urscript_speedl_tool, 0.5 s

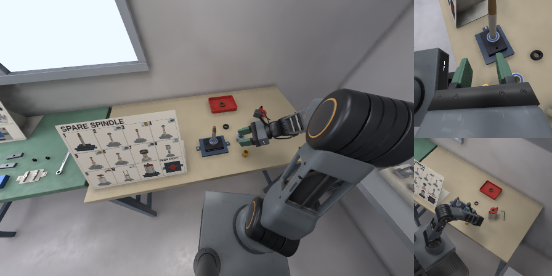R 156 498 361, -86 50 6, 7 0 100, 48. Base. Head 5 54. Camera 633, 0 81 59, 100 0 0

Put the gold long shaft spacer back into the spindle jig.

speedl(in_tool([-0.101, -0.020, -0.025, -0.01, 0.00, 0.00]), a=5)
rq_move(132)
set_base([0.000, 0.000, 0.000])
set_head([0.00, 0.00])
